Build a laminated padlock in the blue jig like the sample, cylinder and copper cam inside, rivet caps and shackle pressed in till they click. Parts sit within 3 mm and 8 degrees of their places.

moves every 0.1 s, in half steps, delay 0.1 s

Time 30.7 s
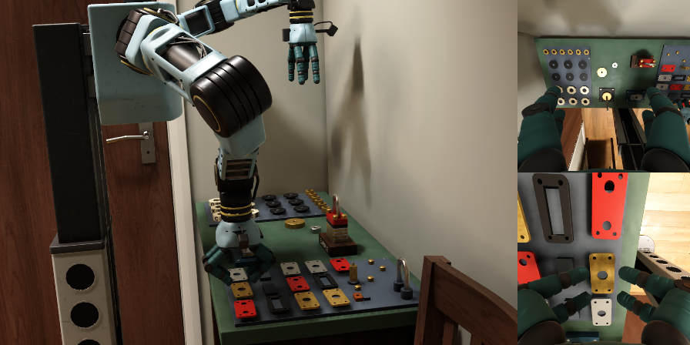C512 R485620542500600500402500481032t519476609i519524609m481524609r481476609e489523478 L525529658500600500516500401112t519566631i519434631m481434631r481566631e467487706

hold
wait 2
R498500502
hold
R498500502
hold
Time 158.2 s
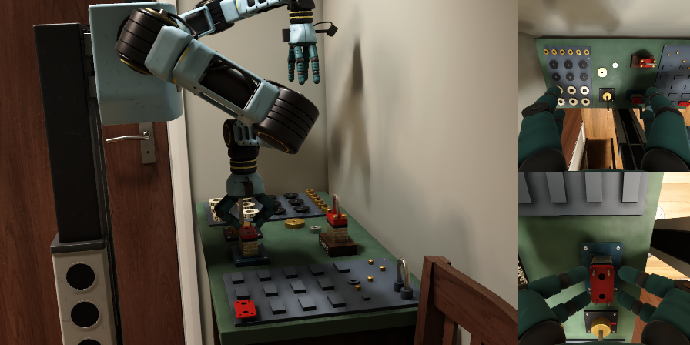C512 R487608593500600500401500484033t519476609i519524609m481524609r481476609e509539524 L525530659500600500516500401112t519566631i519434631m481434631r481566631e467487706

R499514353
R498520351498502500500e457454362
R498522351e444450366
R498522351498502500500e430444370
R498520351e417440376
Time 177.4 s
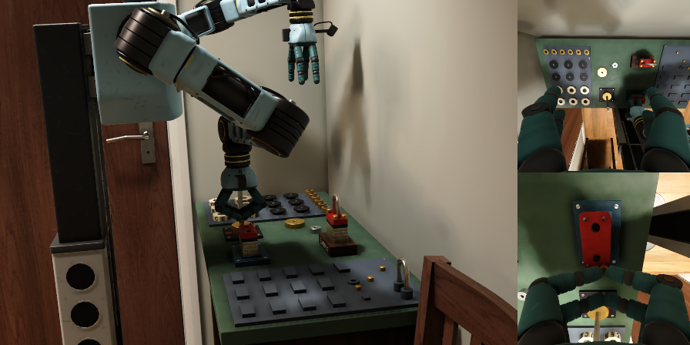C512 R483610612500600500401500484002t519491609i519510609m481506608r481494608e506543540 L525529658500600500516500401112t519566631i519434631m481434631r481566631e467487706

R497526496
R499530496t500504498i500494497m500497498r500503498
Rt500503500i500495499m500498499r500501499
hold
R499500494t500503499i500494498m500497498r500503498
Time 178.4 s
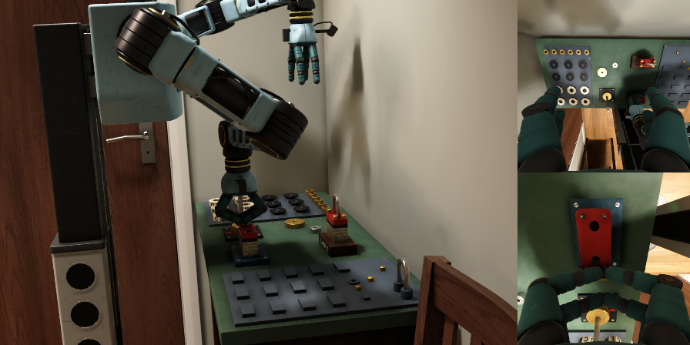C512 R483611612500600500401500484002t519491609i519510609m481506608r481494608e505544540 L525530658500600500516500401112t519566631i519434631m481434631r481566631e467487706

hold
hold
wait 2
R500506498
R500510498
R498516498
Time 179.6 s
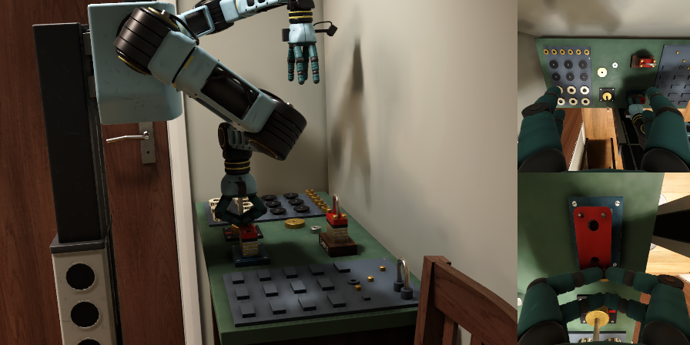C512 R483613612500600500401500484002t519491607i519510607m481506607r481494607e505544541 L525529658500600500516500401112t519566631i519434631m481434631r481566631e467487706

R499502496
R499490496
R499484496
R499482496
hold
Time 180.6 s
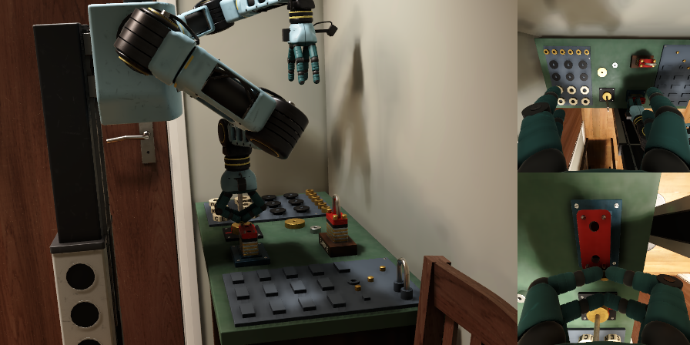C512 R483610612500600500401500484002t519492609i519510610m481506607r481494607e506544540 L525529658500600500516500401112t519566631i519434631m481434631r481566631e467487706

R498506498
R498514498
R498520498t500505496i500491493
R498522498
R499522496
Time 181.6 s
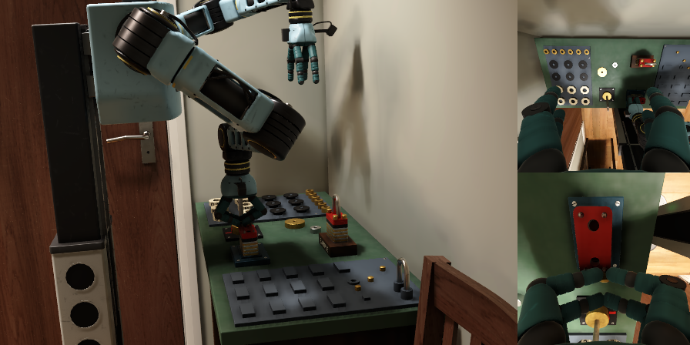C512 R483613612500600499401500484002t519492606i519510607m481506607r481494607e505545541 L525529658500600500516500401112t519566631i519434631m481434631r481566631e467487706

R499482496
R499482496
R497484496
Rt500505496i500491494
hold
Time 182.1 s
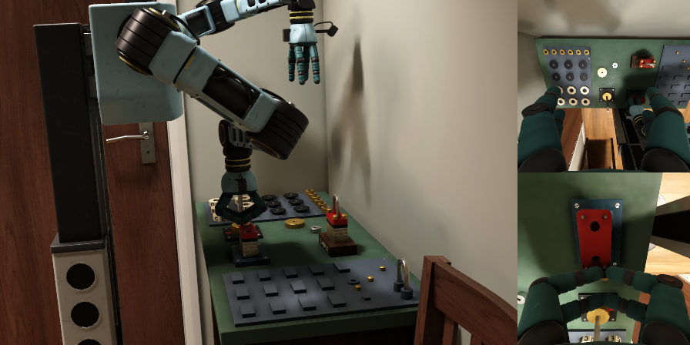C512 R483611612500600500401500484002t519492609i519510609m481506607r481494607e505544540 L525529658500600500516500401112t519566631i519434631m481434631r481566631e467487706

hold
hold
R500490498
R499480496
R504464483506500501500
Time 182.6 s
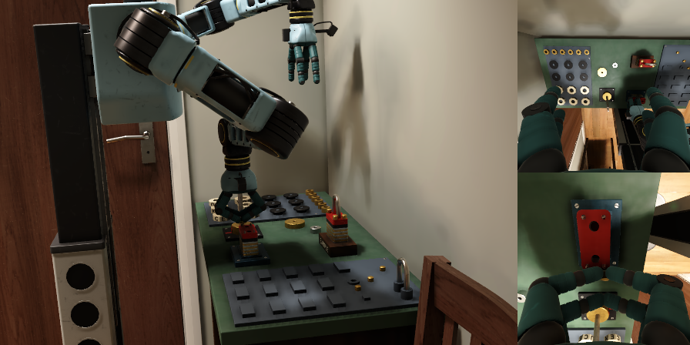C512 R483610612500600500401500484002t519492609i519510609m481506607r481494607e506543540 L525529658500600500516500401112t519566631i519434631m481434631r481566631e467487706

R507456463512500502500
R519474429525500505500
R529502397535500505500
R534530374541500507500
R535542366545500508500
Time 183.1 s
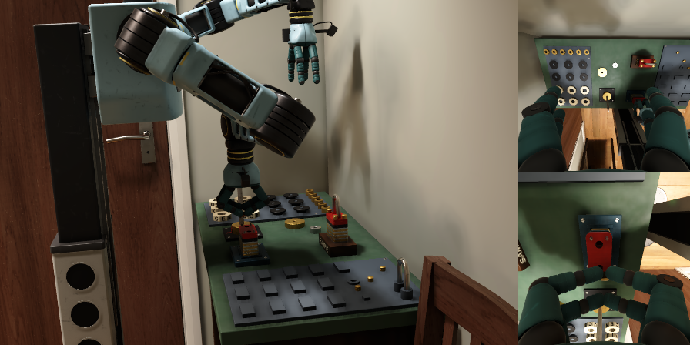C512 R486605601498599515401500484002t519492609i519510609m481506607r481494607e506540515 L525530658500600500516500401112t519566631i519434631m481434631r481566631e467487706

R533548367545500508500
R533550370545500508500
R531550381541500507500
R529548399535502505500
R523538428525502503500
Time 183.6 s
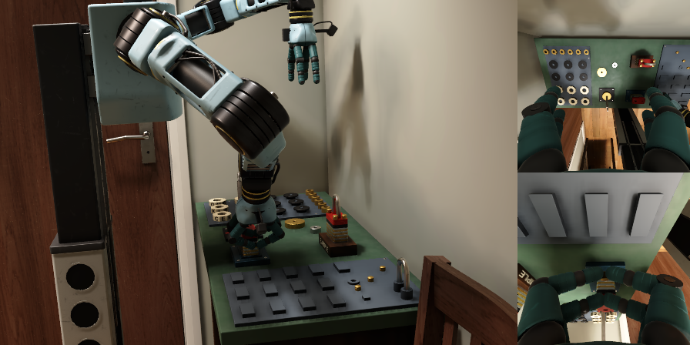C512 R492615576492589544401499483002t519492609i519510609m481506607r481494607e491529483 L525529658500600500516500401112t519566631i519434631m481434631r481566631e467487706

R516530455514502500500
R507518477508502499500
R503512490
hold
hold
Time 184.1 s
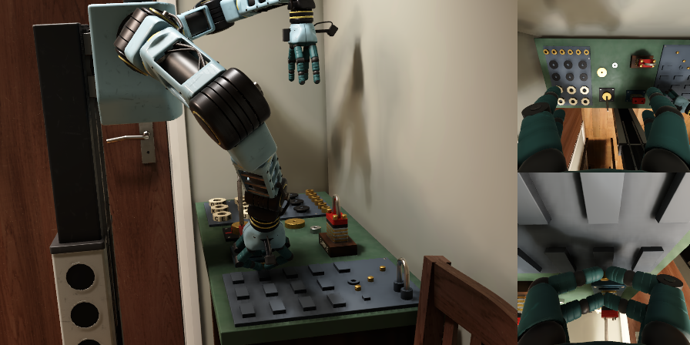C512 R495620568492585552401500485002t519492609i519510609m481506607r481494607e488527480 L525529658500600500516500401112t519566631i519434631m481434631r481566631e467487706

hold
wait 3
R496498503
hold
hold
hold
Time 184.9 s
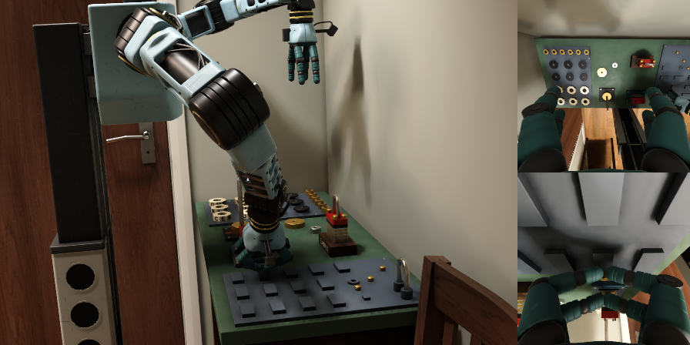C512 R495620568492585552401500485002t519492609i519510609m481506607r481494607e488527480 L525529658500600500516500401112t519566631i519434631m481434631r481566631e467487706

R498500500
R498502500
R498506500
R498508500
R498510500
R498510500
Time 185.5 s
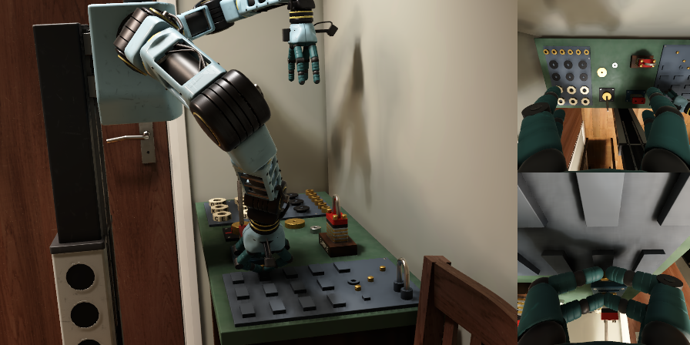C512 R495622568492585552401500485002t519492609i519510609m481506607r481494607e488528480 L525529658500600500516500401112t519566631i519434631m481434631r481566631e467487706

R498508500
hold
R498498500
hold
hold
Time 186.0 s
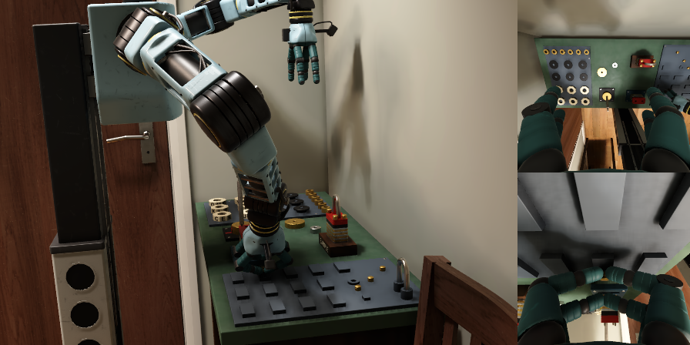C512 R495622568492585552401500485002t519492609i519510609m481506607r481494607e489528480 L525529658500600500516500401112t519566631i519434631m481434631r481566631e467487706

hold
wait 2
R498500500t500504497i500494496m500497498r500503498
Rt500501499i500498499m500499499r500501499
Rt500499500i500501500m500501500r500499500
Rt500496500i500504500m500503500r500497500
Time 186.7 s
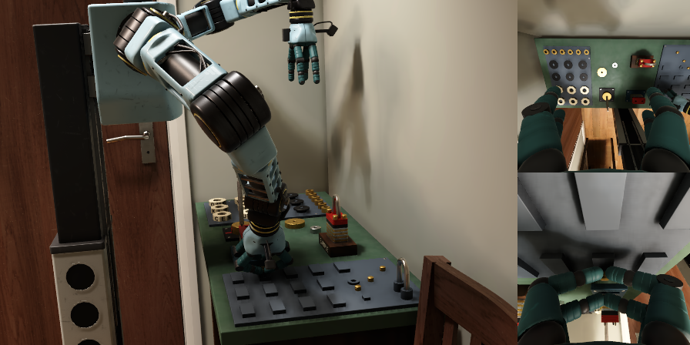C512 R495622568492585552401500485002t519492609i519510609m481506608r481493608e489528480 L525529658500600500516500401112t519566631i519434631m481434631r481566631e467487706

Rt500494500i500506500m500506500r500494500
Rt500493500i500507500m500508501r500492501
Ri500507500m500507501
Rm500505501
Ri500501500
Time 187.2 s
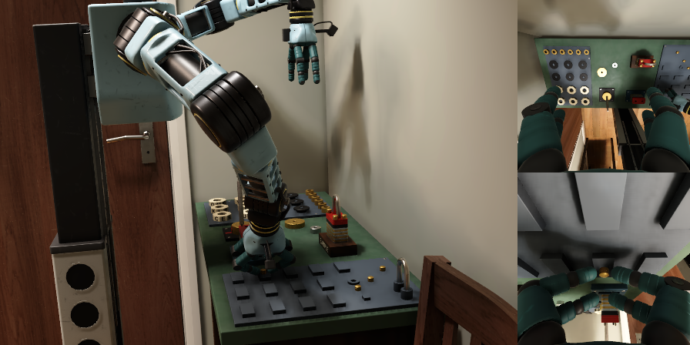C512 R495622568492585552401500485018t519484609i519518609m481515609r481485608e489528480 L525529658500600500516500401112t519566631i519434631m481434631r481566631e467487706

Ri500498500
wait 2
R498498500496500501500
R496498501492500499500
R496498503486498498500
R496498503483498496500
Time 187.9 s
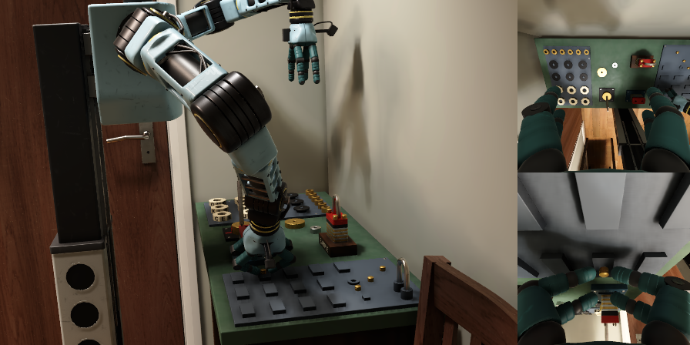C512 R495622568492586551401500485016t519484609i519516609m481516609r481485609e489529481 L525529658500600500516500401112t519566631i519434631m481434631r481566631e467487706

R498500502481500496500
R498500502481500496500
R498498502479500497500
R498498502479500497500
R498498502479500497500
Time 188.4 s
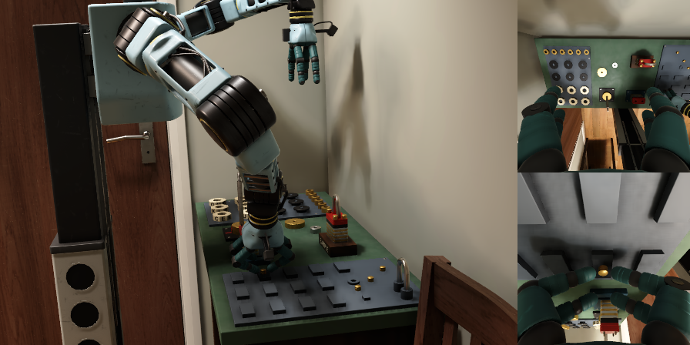C512 R495622569493592538401500484016t519484609i519516609m481516609r481485609e491531484 L525529658500600500516500401112t519566631i519434631m481434631r481566631e467487706

R498498502481500496500
R498498502481500496500
R498498502483500496500
R498500502485500496500
R498502500488500498500
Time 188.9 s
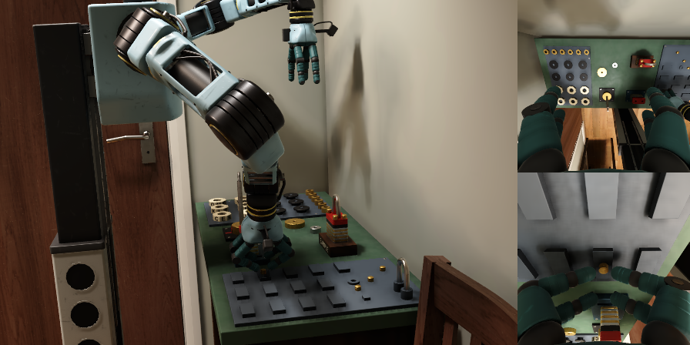C512 R495622569495596527401500484016t519484609i519516609m481516609r481485609e494533487 L525529658500600500516500401112t519566631i519434631m481434631r481566631e467487706

R498502500488500498500
R498502500488500498500
R498500502488500498500
R498500500488500498500
R498500502490500497500
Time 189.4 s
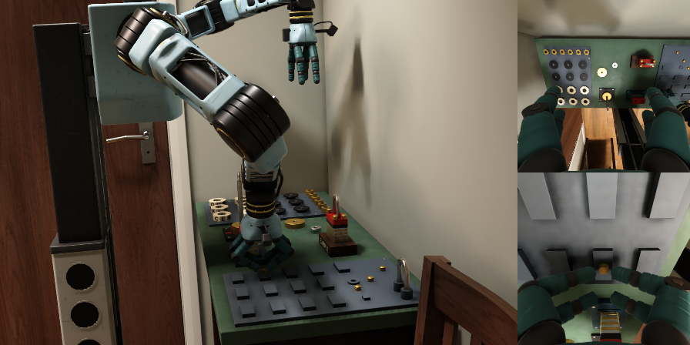C512 R495623569497598517401500484016t519484609i519516609m481516609r481485609e496535491 L525529658500600500516500401112t519566631i519434631m481434631r481566631e467487706

R498502500490500497500
R498502500488500498500
R498502500488500498500
R498502500488500498500
R498502502488500498500
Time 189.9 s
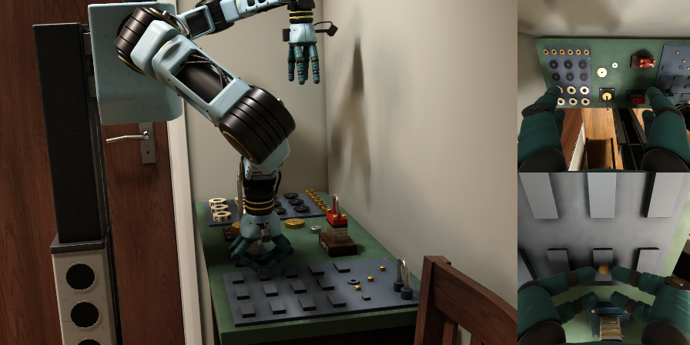C512 R495623569498599510401500484016t519484609i519516609m481516609r481485609e498536494 L525529658500600500516500401112t519566631i519434631m481434631r481566631e467487706

R498502500488500498500
R498502502490500497500
R498504500492500499500
R498508500494500499500
hold
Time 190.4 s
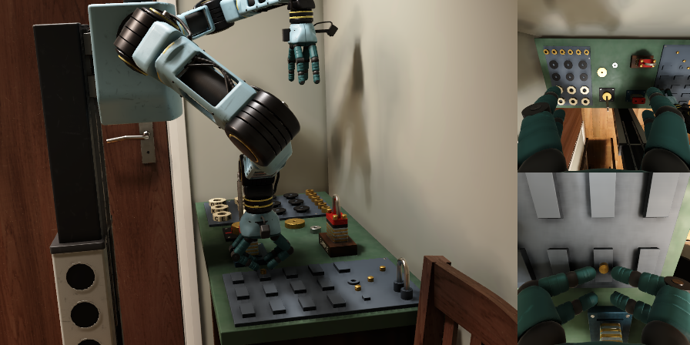C512 R495624569500600502401500484016t519484609i519516609m481516609r481485609e500538499 L525529658500600500516500401112t519566631i519434631m481434631r481566631e467487706

hold
hold
hold
Rt500505500i500495500m500495500r500505500
hold
Rt500505500i500495500m500495500
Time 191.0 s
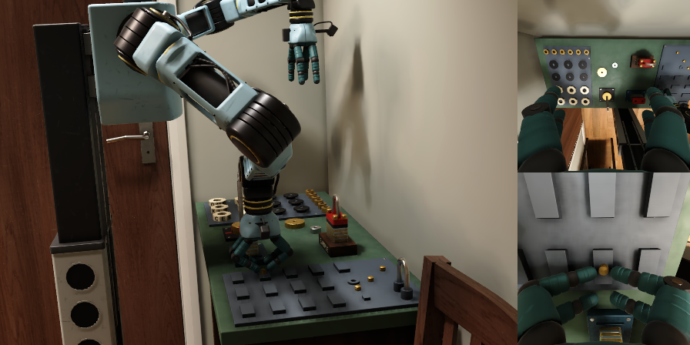C512 R495625569500600501401500484010t519487609i519513609m481513609r481487609e500538499 L525529658500600500516500401112t519566631i519434631m481434631r481566631e467487706

Rt500505500i500495500m500495500r500505500
Rt500505500i500495500m500495500r500505500
Rt500500499i500500499m500495500
Rt500499499i500500499m500495500r500505500
Rt500502498i500496497m500499498r500501499
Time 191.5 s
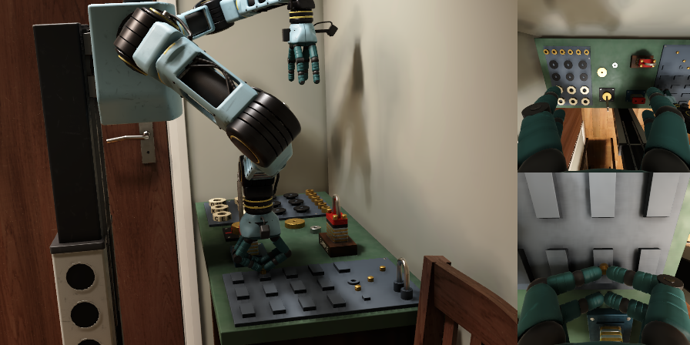C512 R495624569500600500401500484005t519490609i519511609m481507609r481493609e500538499 L525529658500600500516500401112t519566631i519434631m481434631r481566631e467487706

Rt500504498i500495497m500498497r500502497
Rr500502497
R498494500t500503499
R498484500i500496498
R495464509t500503498i500495497m500497498r500503498
R491440525t500504498i500494497m500496498
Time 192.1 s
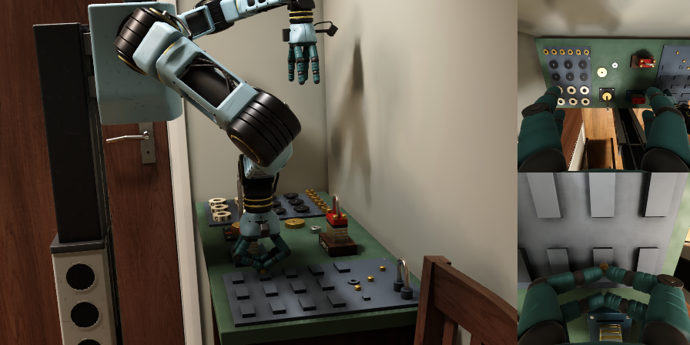C512 R495622570500600501401500484002t519491609i519510609m481506608r481494608e500538499 L525529658500600500516500401112t519566631i519434631m481434631r481566631e467487706

R483430553t500504497i500493496m500496497r500504497
R475434582498500500500
R467446603t500505497i500492495m500495497r500505497
R463456616
R462462622
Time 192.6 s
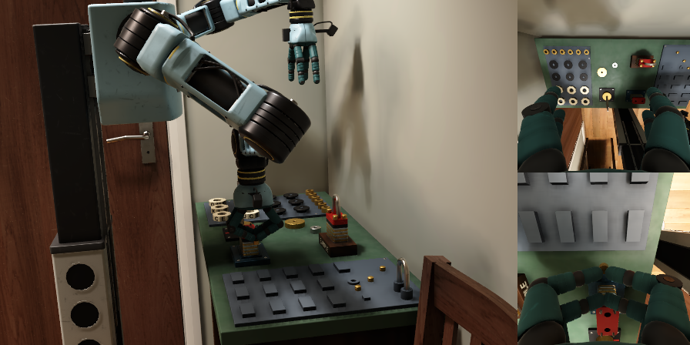C512 R491611583500600500401500484002t519491609i519509609m481506607r481494607e504539508 L525529658500600500516500401112t519566631i519434631m481434631r481566631e467487706

R460466622
R461470616
R465478603
R474486578
R483496551
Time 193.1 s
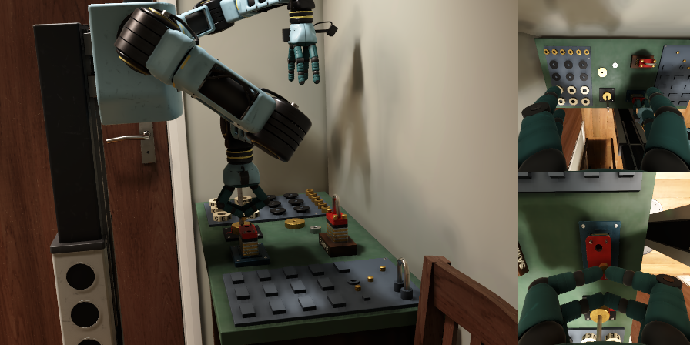C512 R484605609500600499401500484002t519491609i519509609m481506608r481494607e506544536 L525529658500600500516500401112t519566631i519434631m481434631r481566631e467487706

R490502528
R494504513
R497504504
R498502500502500500500
hold
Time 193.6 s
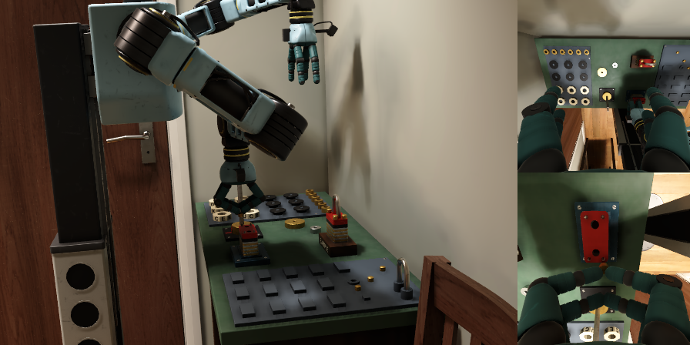C512 R482605613500600500401500484002t519491609i519509609m481506608r481494607e505544540 L525529658500600500516500401112t519566631i519434631m481434631r481566631e467487706

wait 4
R499500496
hold
hold
hold
R497508496
R497520496
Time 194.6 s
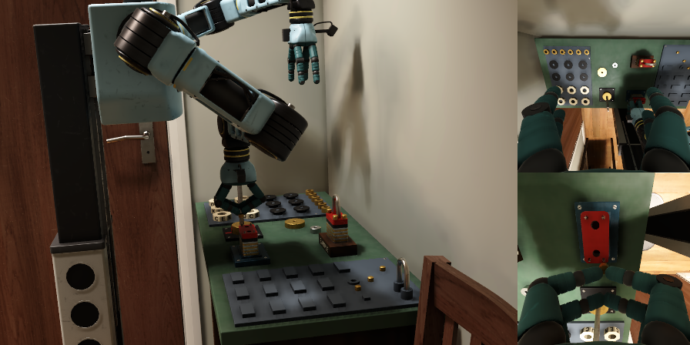C512 R483606612500600500401500484002t519491609i519509609m481506608r481494607e505545540 L525529658500600500516500401112t519566631i519434631m481434631r481566631e467487706

R497528496
R497528496
R497526496
R500524498
R498522498
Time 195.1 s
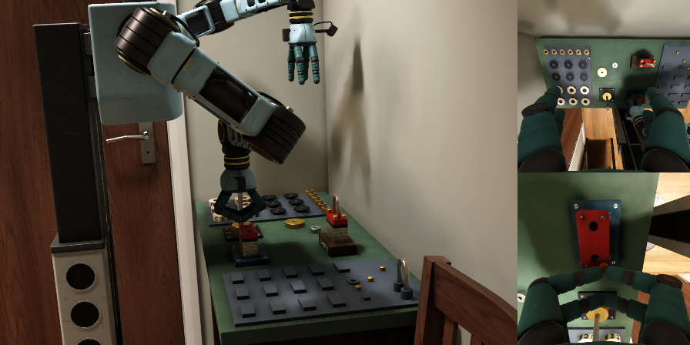C512 R483610612500600500401500484002t519491609i519509609m481506608r481494607e504546539 L525529658500600500516500401112t519566631i519434631m481434631r481566631e467487706

R498524498
R498522498
hold
R498510498
R498502498
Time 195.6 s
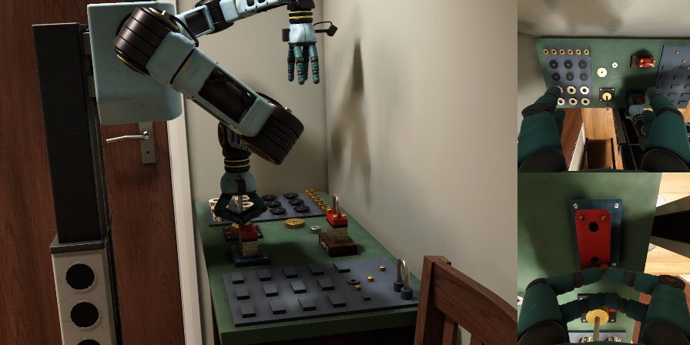C512 R483611612500600499401500484002t519491607i519510607m481506608r481494607e504546540 L525529658500600500516500401112t519566631i519434631m481434631r481566631e467487706

R498496498
R498492498
hold
hold
hold
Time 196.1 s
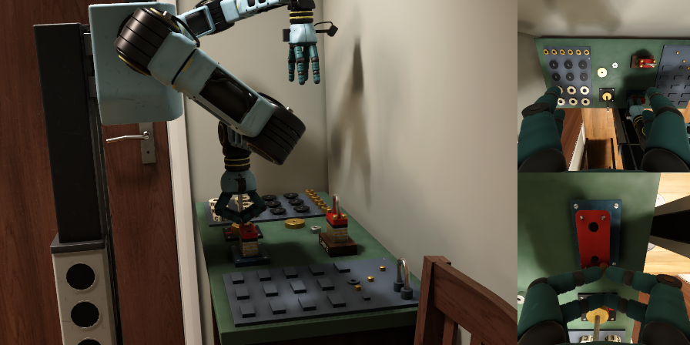C512 R483611612500600500401500484002t519491609i519509609m481506608r481494607e504546540 L525530658500600500516500401112t519566631i519434631m481434631r481566631e467487706

hold
Rt500503498i500496497m500498498r500502498
Rt500500499i500500499m500500499r500499500
Rt500498500i500502500m500502500r500498500
R498496498t500495500i500505500m500504500r500496500
R502486498t500494500m500507500r500494500
R511478492t500496500i500504500m500506501r500494501
R537478477m500505501
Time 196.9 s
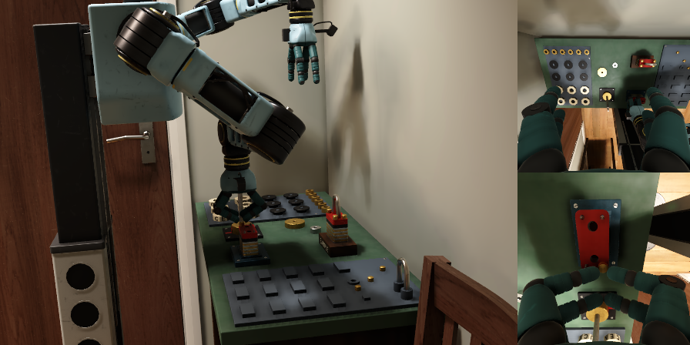C512 R483609612500600500401500484011t519486609i519513609m481511608r481489608e504545539 L525529658500600500516500401112t519566631i519434631m481434631r481566631e467487706

R567488461
R594500445
R609510439
R614518434
R616520434
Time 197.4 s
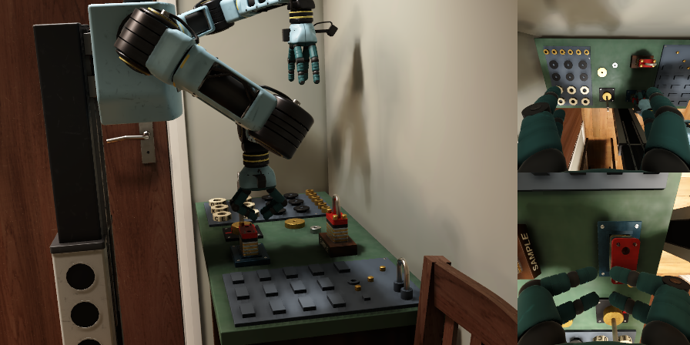C512 R498608603500600500401500484013t519485609i519514609m481514609r481486609e508541527 L525529658500600500516500401112t519566631i519434631m481434631r481566631e467487706

R616522434
R616522432
R616522434
R616520434
R616522434
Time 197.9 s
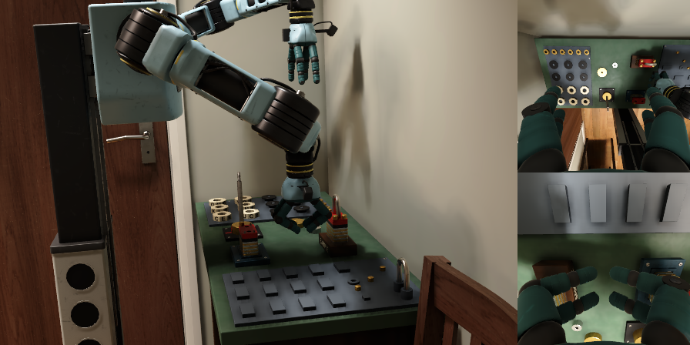C512 R522613590499600500401499484013t519485609i519514609m481514609r481486609e509536517 L525529658500600500516500401112t519566631i519434631m481434631r481566631e467487706

R616520434
R616520434
R614520434
R603522440
R586524450
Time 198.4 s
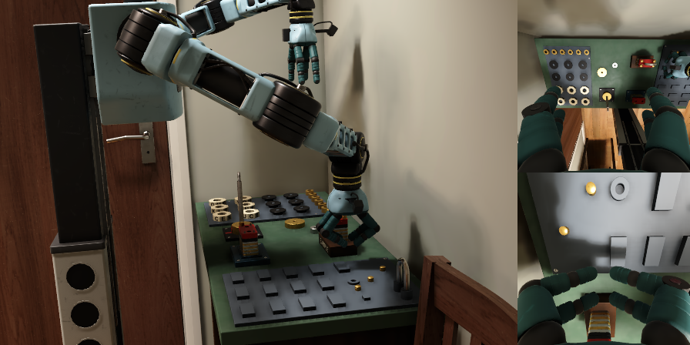C512 R546618577499600500401499484013t519485609i519514609m481514609r481486609e510534516 L525529658500600500516500401112t519566631i519434631m481434631r481566631e467487706

R560524464
R536520479
R517514490
hold
hold
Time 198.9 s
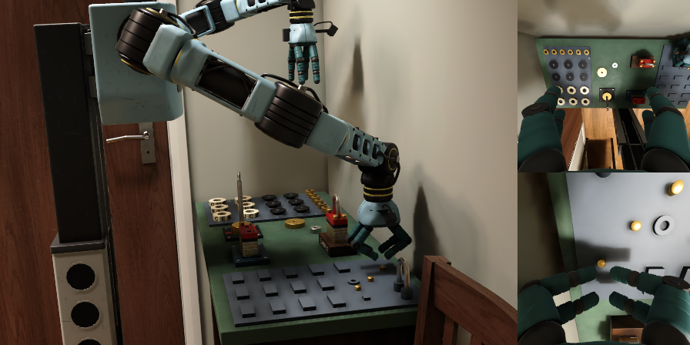C512 R557622571499600500401499484013t519485609i519514609m481514609r481486609e510535519 L525529658500600500516500401112t519566631i519434631m481434631r481566631e467487706

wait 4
R496498501
hold
R498498500
hold
hold
hold
R498500500500496500500
R496502499500490500500
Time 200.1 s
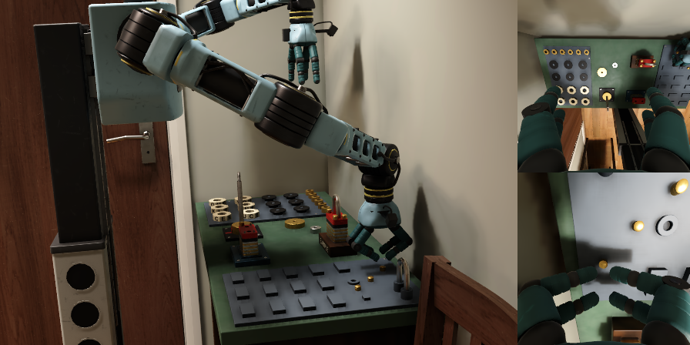C512 R557622571500600500401500484013t519485609i519514609m481514609r481486609e510535519 L525529658500600500516500401112t519566631i519434631m481434631r481566631e467487706

R496504499500484500500
R494506499500478500500
R496508499500478498500
R496512501500478498500
R498518500
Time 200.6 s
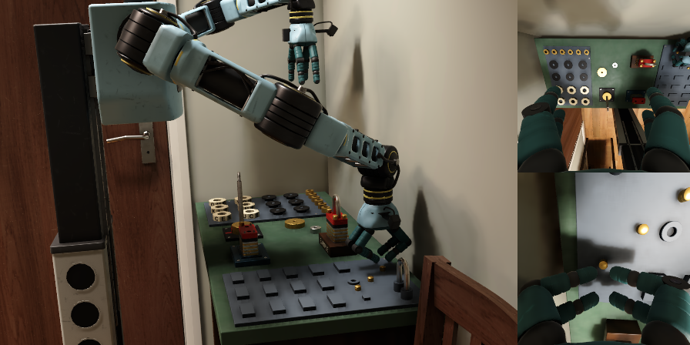C512 R557623571500600500404500472013t519485609i519514609m481514609r481486609e510536519 L525529658500600500516500401112t519566631i519434631m481434631r481566631e467487706

R498520498500492500500
R498516498
hold
hold
hold
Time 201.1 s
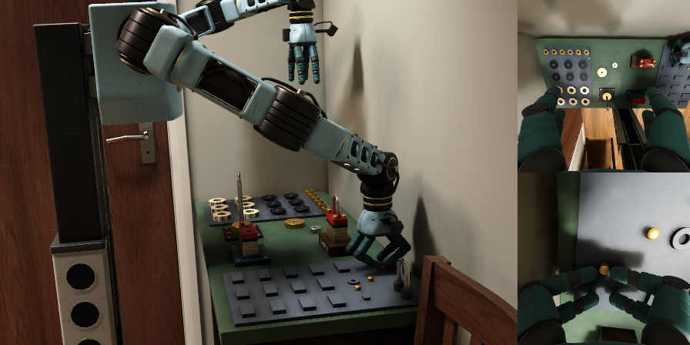C512 R557627571500600500406500467013t519485609i519514609m481514609r481486609e510537521 L525529658500600500516500401112t519566631i519434631m481434631r481566631e467487706

hold
Rt500505500i500495500m500495501r500504501
R498498498
Rt500505500i500495500m500495500r500505500
Rt500505500i500495500m500495500r500505500
Rt500500499i500500499m500495500r500505500
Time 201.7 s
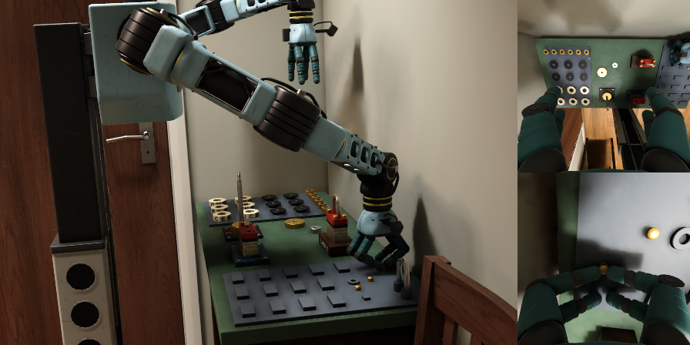C512 R557626571500600500405500467005t519490610i519511610m481510609r481490609e510537521 L525529658500600500516500401112t519566631i519434631m481434631r481566631e467487706

Rm500495500r500505500
Rt500502498i500497498m500498498r500501498
Ri500495497m500498496r500502496
R496492501r500502497e504492499
R494478501t500503499m500498498e507486493
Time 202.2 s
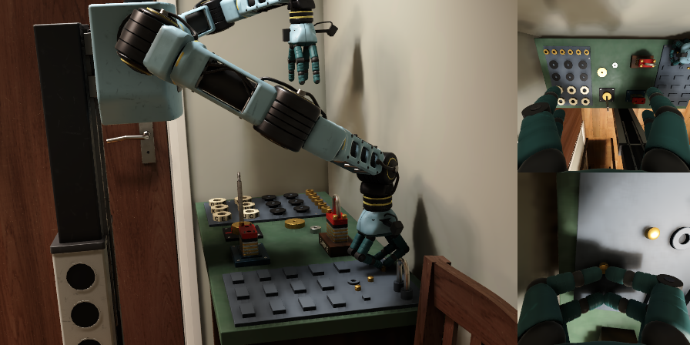C512 R557626571500600500405500467002t519491609i519509609m481506608r481493608e510537521 L525529658500600500516500401112t519566631i519434631m481434631r481566631e467487706

R479462511500502500500m500498498r500503498
R451444527500504500500t500504498
R419442545500506500500i500494497m500497498
R395450560500506500500
R382460568500508500500t500505497i500493495m500495497r500504497
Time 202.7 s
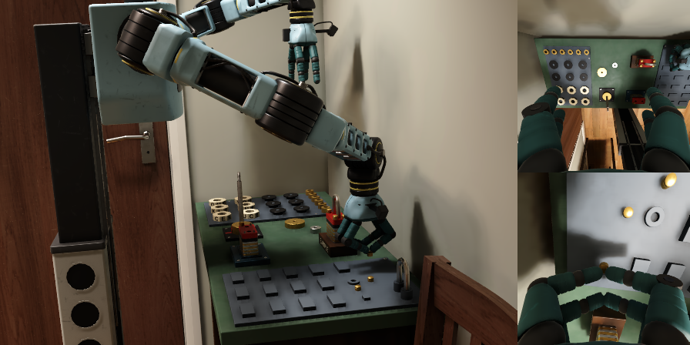C512 R546617577501600500405501470002t519491609i519509609m481506607r481494607e510533516 L525529658500600500516500401112t519566631i519434631m481434631r481566631e467487706

R374466571500508502500
R373468573500510502500t500505496i500492494r500505497
R371470576500508502500
R371470576500508502500
R371470574500508502500e499516553
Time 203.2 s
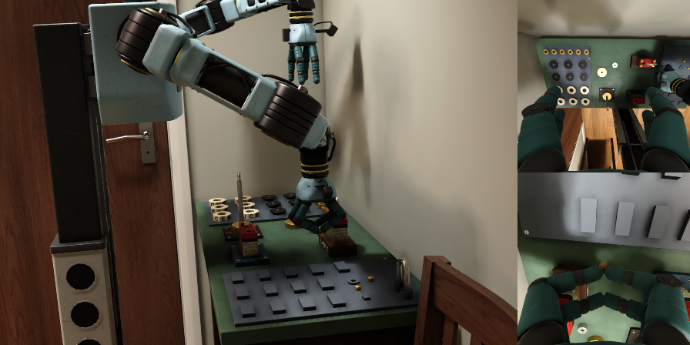C512 R521611593501600500403501476002t519491609i519509609m481506607r481494607e510536520 L525529658500600500516500401112t519566631i519434631m481434631r481566631e467487706

R371470574500510502500e498516561
R373470573500510502500
R378474571500508502500
R388478565500508502500
R410486550
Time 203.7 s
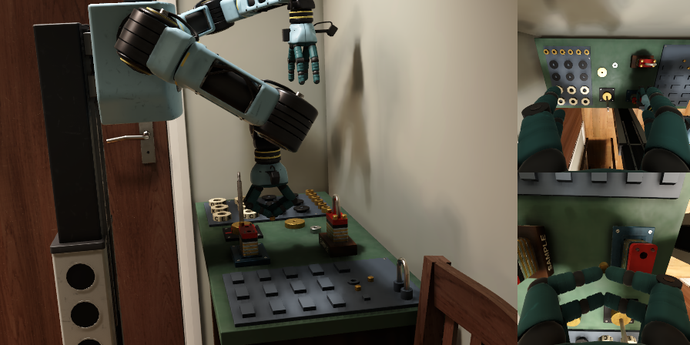C512 R496605608500600499402500482002t519491609i519509609m481506607r481494607e509540534 L525529658500600500516500401112t519566631i519434631m481434631r481566631e467487706

R438496534502504500500
R464504519
R481506507
R490504501
hold
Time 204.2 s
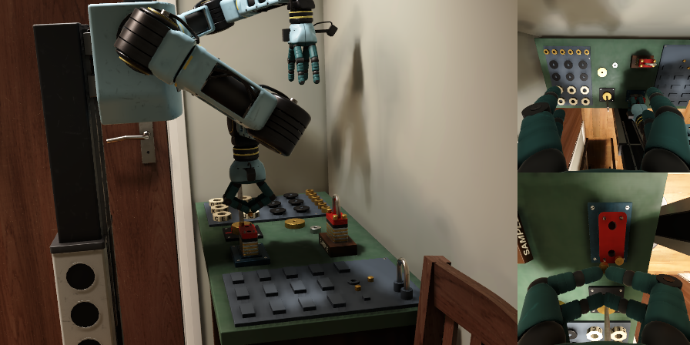C512 R488605613500600500401500484002t519491609i519509609m481506607r481494607e507542540 L525529658500600500516500401112t519566631i519434631m481434631r481566631e467487706

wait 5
R499500496
hold
hold
hold
R500510498
R500520498
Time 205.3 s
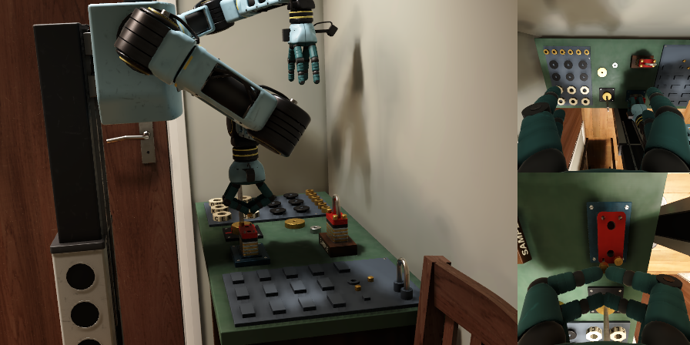C512 R488606613500600500401500484002t519491609i519509609m481506607r481494607e506543539 L525529658500600500516500401112t519566631i519434631m481434631r481566631e467487706

R500526498
R498528498
R498526498
R498524498
R498520498
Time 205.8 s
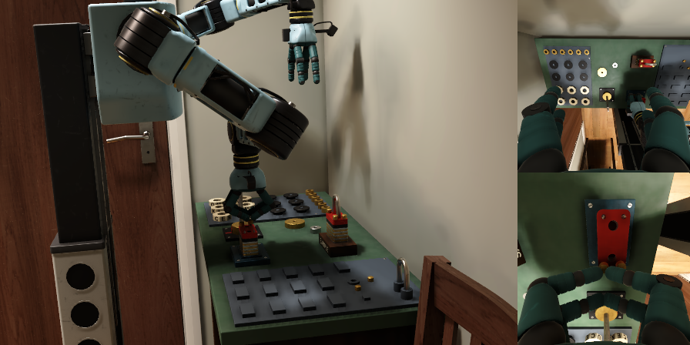C512 R488611613500600500401500484002t519491609i519509609m481506607r481494607e505544540 L525529658500600500516500401112t519566631i519434631m481434631r481566631e467487706

R498524498
hold
hold
R498510498
R498502498
